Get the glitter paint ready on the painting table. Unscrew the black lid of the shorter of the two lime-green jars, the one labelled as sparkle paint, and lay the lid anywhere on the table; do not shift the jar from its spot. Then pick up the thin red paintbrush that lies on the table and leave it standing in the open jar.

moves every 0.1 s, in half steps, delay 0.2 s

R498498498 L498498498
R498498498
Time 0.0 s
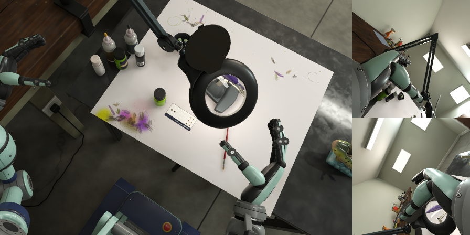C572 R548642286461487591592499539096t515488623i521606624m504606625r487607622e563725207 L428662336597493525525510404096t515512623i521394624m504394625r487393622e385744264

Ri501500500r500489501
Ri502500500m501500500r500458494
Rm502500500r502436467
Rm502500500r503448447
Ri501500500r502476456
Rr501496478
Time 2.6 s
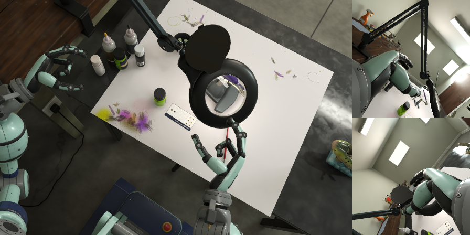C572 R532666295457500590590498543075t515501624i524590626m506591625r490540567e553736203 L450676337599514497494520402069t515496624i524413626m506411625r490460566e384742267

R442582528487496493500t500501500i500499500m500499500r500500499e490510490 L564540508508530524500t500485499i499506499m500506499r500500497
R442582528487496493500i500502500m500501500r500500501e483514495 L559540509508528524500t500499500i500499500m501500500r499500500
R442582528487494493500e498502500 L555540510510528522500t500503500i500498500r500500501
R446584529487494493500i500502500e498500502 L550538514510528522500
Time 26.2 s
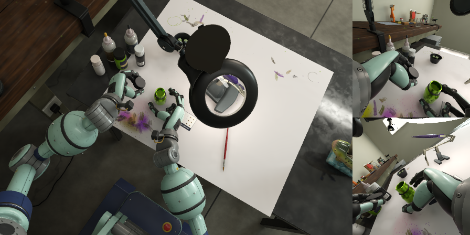C572 R502735342449537577583500555073t515503624i524591625m506591625r490540566e537736215 L481726349558577526530510405019t516469623i521426626m505444621r490457556e394735282

Ri500499500m500499500 L490540500
R503496493 L496530499
R513492474 L498524498
R524488458500498498500 L500518498
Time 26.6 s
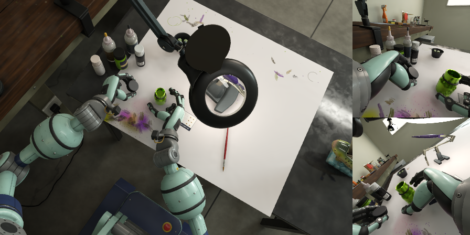C572 R502735342449537577583500555074t515502624i524590625m506591625r490540566e537736215 L475737351560576524520514403019t516469623i521426626m505444621r490457556e383735276

R527484452501496496500 Lt505467484m501500500
R527480454501492494500 L498500498
R525480454502484488500
R523478455503480484500
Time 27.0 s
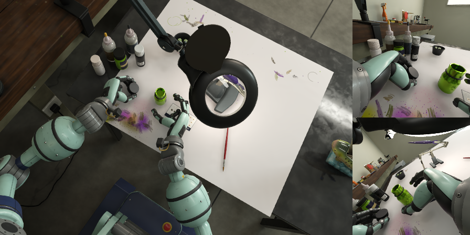C572 R507733335448538577583499556074t515502624i524591625m506591625r490540566e542738210 L476741351560576524520514403019t515469623i521426626m505444621r490457556e383736274

R523476455503478482500e577462478
R517480463503478484500
R510488478 Lt505467485i499533487m500500501
hold
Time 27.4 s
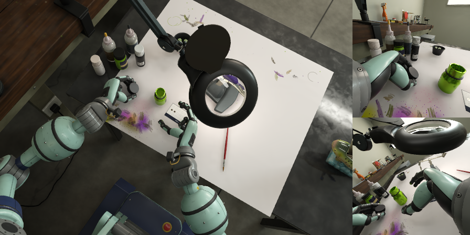C572 R512728325443542570574489566074t515502624i524591625m506591625r490540566e556734202 L476741351560576524520514403019t515469623i521426626m506444622r490457556e382736274

hold
hold
hold
hold
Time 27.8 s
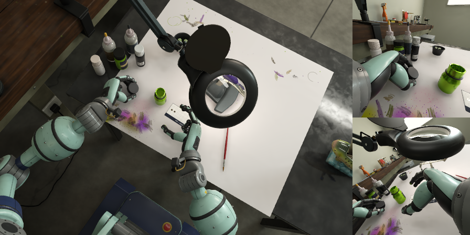C572 R513727323441544568570486570074t515502624i524591625m506591625r490540566e561731200 L475741351561576524520514403019t514469623i524427626m505443623r490457556e383736275

R498498500
hold
R498500500
R498500500
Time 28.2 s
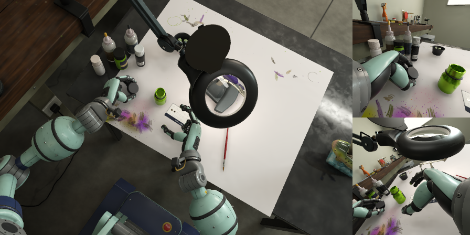C572 R513727323441544568570486570074t515502624i524591625m506591625r490540566e561731201 L476740351561576524520514403019t513469623i524427626m505443623r490457556e383736275

hold
Lt508468485i496533487
Ri499501500m500498500
Rt500496501i497506501m499482495
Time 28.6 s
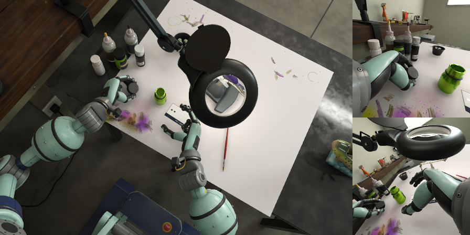C572 R513727323441544568570486570074t515502624i524591625m506591625r490540566e561731201 L476740351561576524520514403019t513469623i524427626m505443623r490457556e383736275

Rt500490500i494511500m499462478
Rt500487499i493512499m500458460 Lt510468485
Rt500490498i494508498m501472457
Ri498504499m501489471
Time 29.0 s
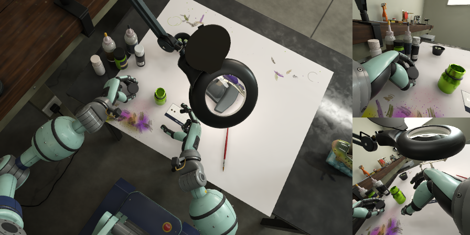C572 R513727323441544568570486570072t515498625i521597626m506572619r490540566e561731201 L476740351561576524520514403017t512468623i531429625m506442623r490457556e383736275

Ri499501499 Lt512468485
Rt500499500m500499496
hold
R498498498500500498500t500502501i499499500m500500499 Lt512469486m500501500
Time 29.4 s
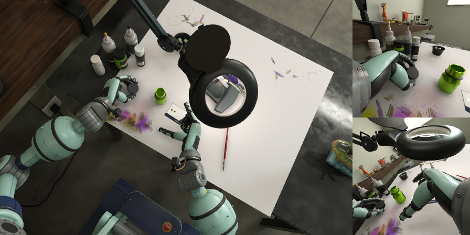C572 R513727323441544568570486570071t515488623i516605624m506544576r490540566e561731201 L475740351561576524520514403017t513468623i531429625m506442623r490457556e383736275

R495500483496496489500t500509501i499497500 Lt506484495i494515496
R494502458489490473500t500511501i500494500 L500502498t499500500i500500501m500499500
R496504446484486464500t500510500i500493499 Lt499500500i500499500
R500504447485482463500t500508500i500494499 Lt499501500
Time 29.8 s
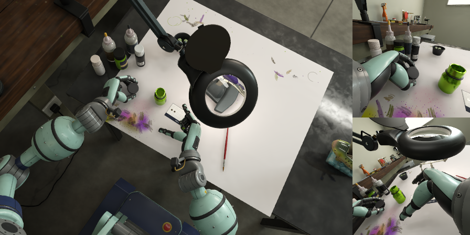C572 R513727322442547566569485571065t515491624i515598626m506543574r490540566e562730201 L475741351560576524520514403018t514469623i531429625m506443623r490457556e382736275

R507502450483480462500t500508496i500494495e555434502 Li500501499m500499500
R514502456482478464500t500510489i500492490e554426504 Lt500502500i500501499m500498500
R520500461482476466500t500512484i500491485 Lt500507500i499497499m500493500r500500501
R525500464482472466500t501509486i501491486 Lt501513501i497494500m500487501r500502505
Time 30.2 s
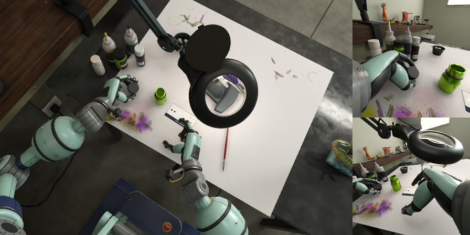C572 R513729310450568553554476581048t515503624i515589625m506544574r490540566e573720199 L475741351560576524520514403021t513469623i531425625m506441623r490457556e383736275

R529498467482470468500t501509492i501491492 Lt501519501i494490500m500483502r500503506
R534496470481470470500t501509497i501490497 Lt500523502i496490501m500484502r500502506
R538496472483468470500t501510499i501490499 Lt499523500i496493500m500488501r500500505
R542496473485466473500t501510499i501494499 Lt498519499i497498500
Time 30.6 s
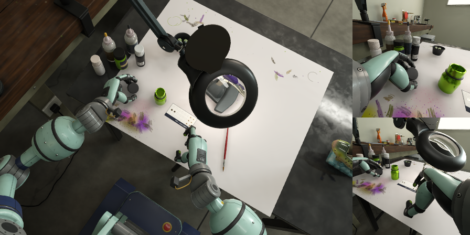C572 R519730302461585535531477592029t516516608i516577608m506544574r490540566e583705198 L476741351560576524520514403038t516477623i529420625m506429624r490459560e383736275

R545496476484466475500i501495500 Lt496514499i498501500
R547496478486464477500t500500499i500498499 L498500498i499503500r500500501
R548496481486462477500t500503498i502489496m500500498r500500498 L496484497t495504500
R552494483488460479500t500496500i500498500m500501500r501500500 L493460497t494500500i500503500
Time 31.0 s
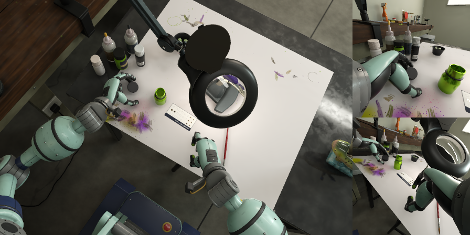C572 R528730296474595516504484599013t517528606i517568607m506543574r490540566e589691195 L476740351561576524520514403067t519497623i524414625m506417625r490459565e383736275

R550494485489458482500t500501501i500499501m500500501r500500501 L488442498500500498500t497493500
R550496485491458484500t500501500i499500501m500500501r500500501 L484440499497498495500t500490501e505478529
R550496485493458484500t501511497i502491496m500500498r500500498 L481440505493498493500t502491501
R551496489494458487500t500501500i500501500m500500499r500500499 L476444508490496490500
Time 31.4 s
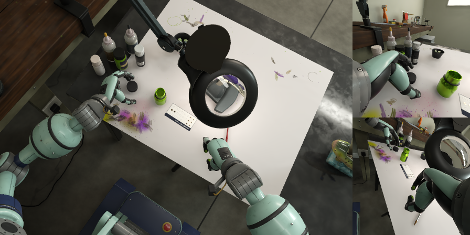C572 R539729292486599502473495596012t517527606i518563607m506544574r490540566e591681193 L474734351561576524520514403067t513499624i524417625m506417625r490460566e382734277

R550498493496456489500t500500501m500500501r500500501 L472444509488496488500t501497500
R546500494498454489500 L470446509488496488500
R545502498500454490500i499502501m500500501r500500501 L476460508492496490500
R542504502501456492500 L487482502495498495500
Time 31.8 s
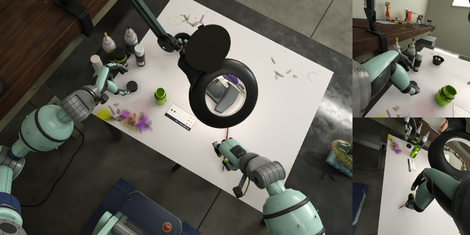C572 R551729290497600495444502583006t517531605i518562606m506544573r490540565e591680193 L470721352566573520524505403058t515490625i524417625m506417625r490460566e380730281

R539506507503456494500 L496496499
R539510511507454495500
R533512518511454498500
R528516524513456498500
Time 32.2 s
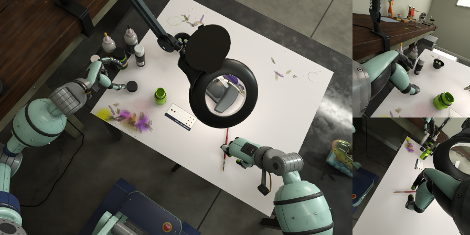C572 R561730291503600496420505560008t517530606i518564608m506544574r490540566e589682198 L467716353568571518525500403057t515489624i524417625m506417625r490460566e380728283

R523522531514456499500
R519524538516458499500
R511520530513468498500
hold
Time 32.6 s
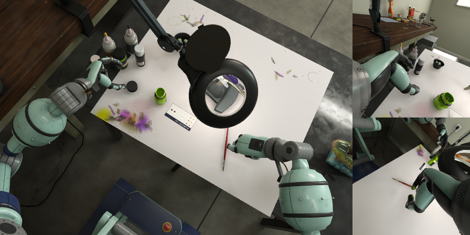C572 R567734297503600507405501530008t517530606i518564608m506544574r490540566e584685207 L467716353568571518525500403057t515489624i524417625m506417625r490460566e380728283

hold
R499496496
hold
hold
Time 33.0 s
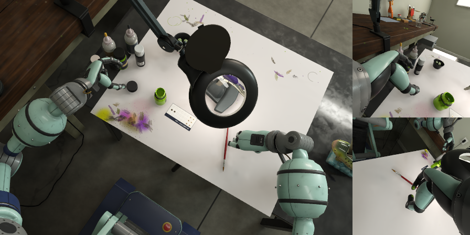C572 R569736302502599513401500517008t517530606i518564608m506544574r490540566e580687213 L467716353568571518525500403057t515489624i524417625m506417625r490460566e380728283

hold
hold
L496498497
hold
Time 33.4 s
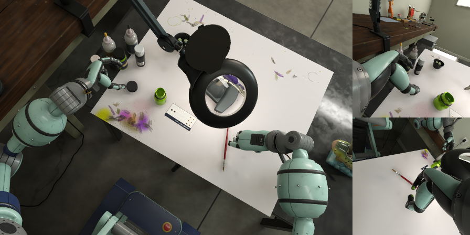C572 R569736302502599513401500517008t517530606i518564608m506544574r490540566e580687213 L467716353568571518525500403057t515489624i524417625m506417625r490460566e380728283

hold
R496498497
R486502501502498500500
R472504509e475502536
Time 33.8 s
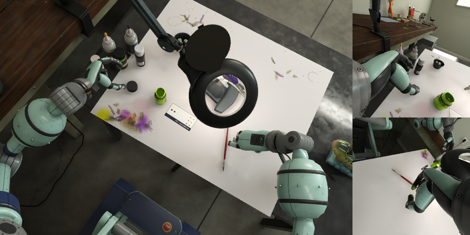C572 R569736302502599513401500517008t517530606i518564608m506544574r490540566e580687213 L467716353568571518525500403057t515489624i524417625m506417625r490460566e380728283

R467506514500496500500e468500543
R467504514
R467506512500498500500
R469506513500498500500
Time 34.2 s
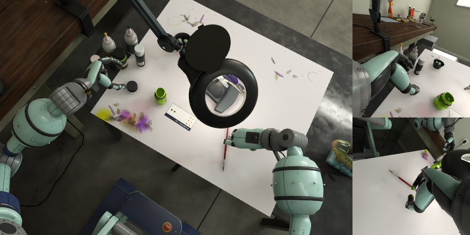C572 R565737304502599514401500515008t517530606i518564608m506544574r490540566e579686215 L467716353568571518525500403057t515489624i524417625m506417625r490460566e380728283

R473508511500496498500
R476512508 L498498500
R484514501
R493514497
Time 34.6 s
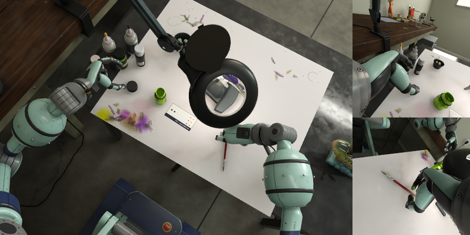C572 R559739308502599513401500513008t517530606i518564608m506544574r490540566e575687219 L467716353568571518525500403057t515489624i524417625m506417625r490460566e380728283

R499512496
R499510496
hold
hold
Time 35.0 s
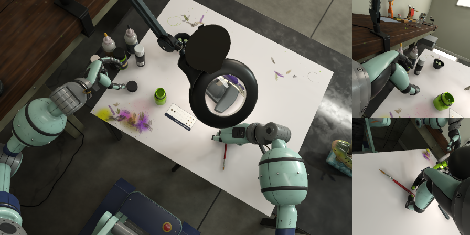C572 R557743308502599513401500513008t517530606i518564608m506544574r490540566e574689220 L467716353568571518525500403057t515489624i524417625m506417625r490460566e380728283

Ri500501501
R499500496500500500500
hold
hold
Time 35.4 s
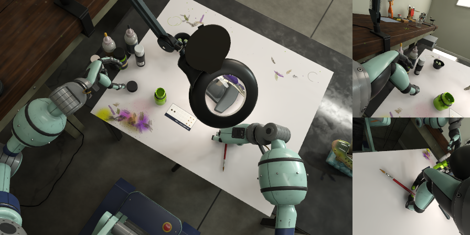C572 R557743309502599514401500513008t517530606i518563607m506544574r490540566e574690220 L467716353568571518525500403057t515489624i524417625m506417625r490460566e380728283

R499498496t500502500i499499501
R499494496t500505500i500496501
hold
Ri501495500
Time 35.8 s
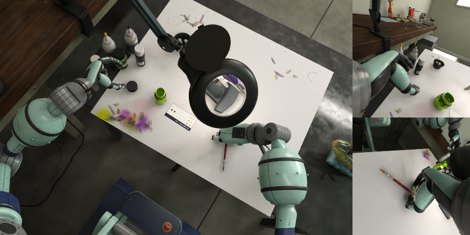C572 R557743309502599513401500513008t517531606i518564607m506544574r490540566e574690220 L467716353568571518525500403057t515489624i524417625m506417625r490460566e380728283

Ri501494500
Rt500501500
Rt500501500i500495500
Rt500502500i500495499
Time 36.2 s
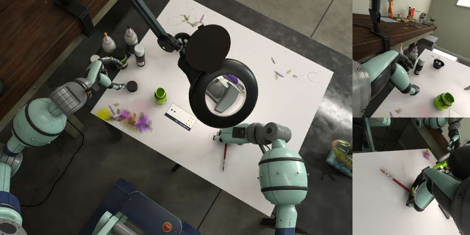C572 R557743309502599513401500513001t517535606i519558608m506543574r490540566e574689220 L467716353568571518525500403057t515489624i524417625m506417625r490460566e380728283

Rt500503500
Rt500503500
Rt500500499
Rt501502497i501496497m500500497r500500497
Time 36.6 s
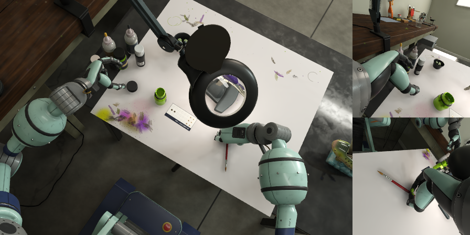C572 R557743309502599513401500513000t517537607i519553608m506543574r490540566e574689220 L467716353568571518525500403057t515489624i524417625m506417625r490460566e380728283

hold
Rt501504498i501495498m500500497r500500497
Rm500500497r500500497
Rm500500497r500500497
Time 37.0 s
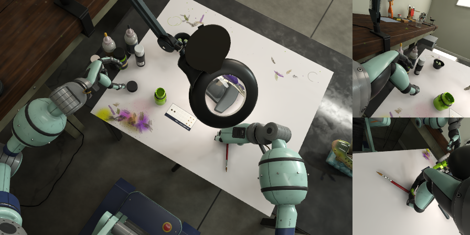C572 R557743309502599513401500513000t518536606i519553608m506544572r490540564e574689220 L467716353568571518525500403057t515489624i524417625m506417625r490460566e380728283

Rt500505498m500500497r500500497
hold
Rm500500497r500501498
R497496495
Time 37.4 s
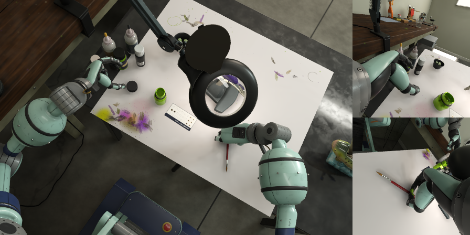C572 R557743309502599513401500513000t517536607i519552608m506544569r490540561e574689220 L467716353568571518525500403057t515489624i524417625m506417625r490460566e380728283

R497490495
R499486494m500501498r500501498
R501482492
R506480489
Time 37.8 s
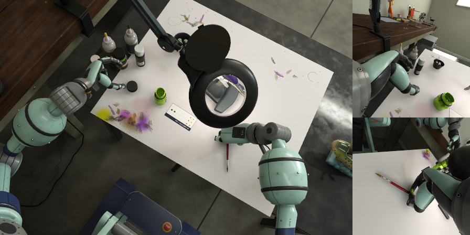C572 R557742309502599513401500513000t517536606i519552609m507544566r490541559e574689220 L467716353568571518525500403057t515489624i524417625m506417625r490460566e380728283

R511480484
R514482480
R509488485
hold
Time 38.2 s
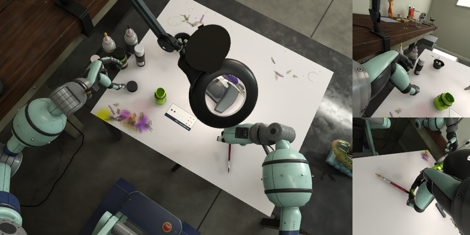C572 R559739307502599514401500513000t517536606i519552609m507545564r490542557e576688219 L467716353568571518525500403057t515489624i524417625m506417625r490460566e380728283

Rt501505497
hold
hold
hold
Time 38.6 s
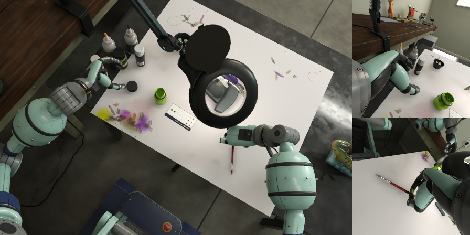C572 R560737306502599513401500513000t517536606i519552609m507545564r490542557e577687217 L467716353568571518525500403057t515489624i524417625m506417625r490460566e380728283

hold
R497498493
hold
hold
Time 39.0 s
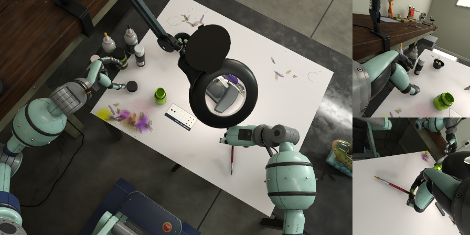C572 R560737306502599513401500513000t517536606i519552609m507545564r490542557e577687217 L467716353568571518525500403057t515489624i524417625m506417625r490460566e380728283

R497496495
R497488483502500500500e498496502
R496476467504502499500e517494477
R497468451506502499500e527496462
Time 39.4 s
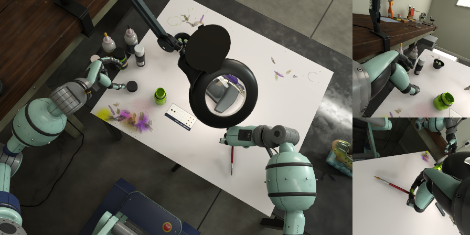C572 R560737305502599513401500512000t517536606i519552609m507545564r490542557e577687217 L467716353568571518525500403057t515489624i524417625m506417625r490460566e380728283

R494464444508502500500e531492455
R484458446515504497500e532492447
R473456450521506494500
R463458458525506495500
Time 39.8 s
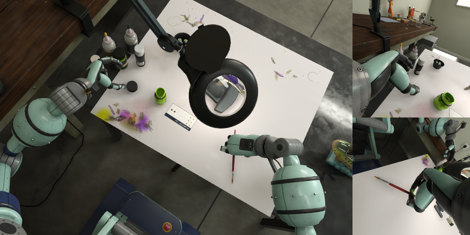C572 R560732297503598518401501514000t517536606i519552609m507545564r490542557e585685206 L467716353568571518525500403057t515489624i524417625m506417625r490460566e380728283

R457462470528506493500
R450464485530508493500
R448464496530508493500
R446464506530506491500
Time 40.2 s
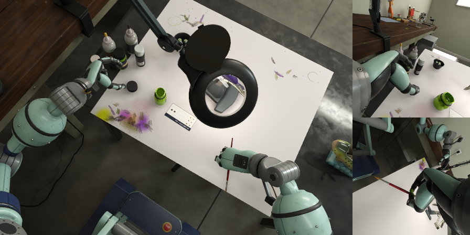C572 R553723289510593535402503519000t517536606i519552609m507545564r490542557e592683191 L467716353568571518525500403057t515489624i524417625m506417625r490460566e380728283

R444462514530506491500
R443462522530508493500
R443460530530508491500
R444460536530506491500e486500544
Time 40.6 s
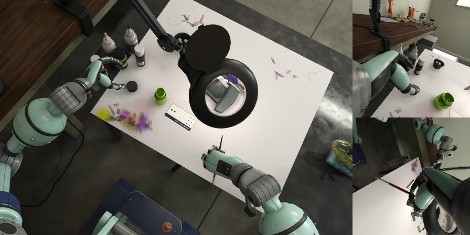C572 R542715291518582554403504526000t517536606i519552609m507545564r490542557e593682187 L467716353568571518525500403057t515489624i524417625m506417625r490460566e380728283

R444460540530506491500
R444462547532508492500
R445462553532508492500
R445464557530506491500
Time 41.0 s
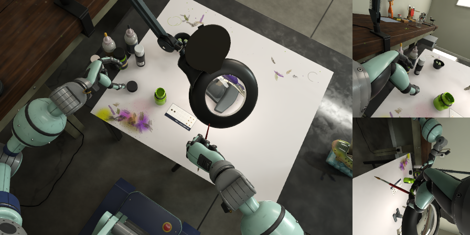C572 R531706299526568569405504532000t517536606i519552609m507545564r490542557e591682195 L467716353568571518525500403057t515489624i524417625m506417625r490460566e380728283

R446466561530508491500
R445470567532508490500
R444472571532508490500
R446478573530508489500
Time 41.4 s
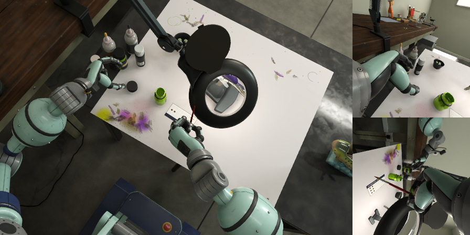C572 R520698312534549580408501539000t517536606i519552609m507545564r490542557e583687209 L467716353568571518525500403057t515489624i524417625m506417625r490460566e380728283

R447482578530508489500t502505498i501495497
R447486578532508490500
R450490574532506490500
R455496565530506489500e426542539
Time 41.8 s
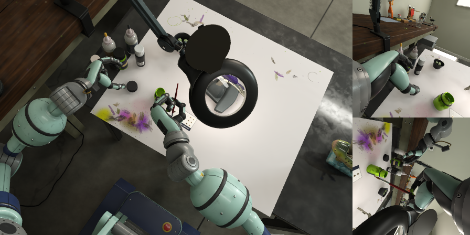C572 R509692329542528586410498544000t517536606i519552609m507545564r490542557e569695223 L467716353568571518525500403057t515489624i524417625m506417625r490460566e380728283

R465500555528508491500e431540530
R478502530520504493500
hold
hold
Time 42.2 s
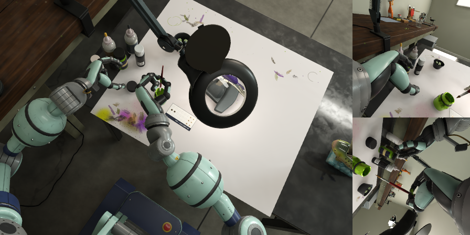C572 R501690344548506587413493548000t518536607i519552609m507545564r490542557e554704232 L467716353568571518525500403057t515489624i524417625m506417625r490460566e380728283

R501498496500500500500
R500502498
R503514496496500497500
R505530493491500492500
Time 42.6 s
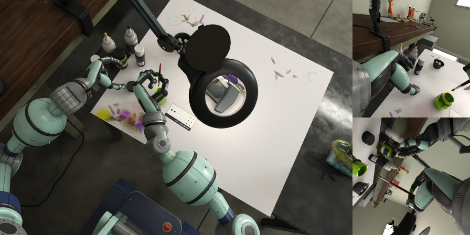C572 R500690345548502587413492548000t518536607i519552609m506545564r490542557e552706232 L467716353568571518525500403057t515489624i524417625m506417625r490460566e380728283

R503536494491500494500
R500538498494500497500
R498540500496500499500
R498540500496500501500
